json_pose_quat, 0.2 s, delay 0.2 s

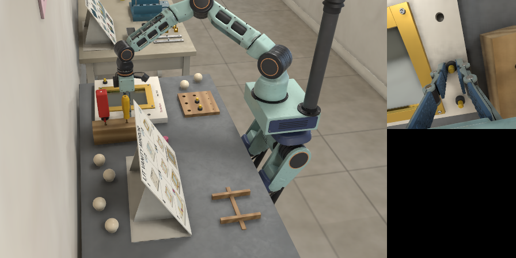R 593 -162 57, 0 -1 -100, -1 100 -1, 20. Base. Camera 681 1396 1109, -19 -78 -59, -98 21 3
{"arm": {"position": [0.593, -0.162, 0.057], "rotation": [0.001, -0.004, 1.000, -0.003], "gripper": 0.020}, "base": [0.000, 0.000, 0.000]}

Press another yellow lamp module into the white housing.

{"arm": {"position": [0.593, -0.161, 0.047], "rotation": [0.000, -0.005, 1.000, -0.002], "gripper": 0.000}}
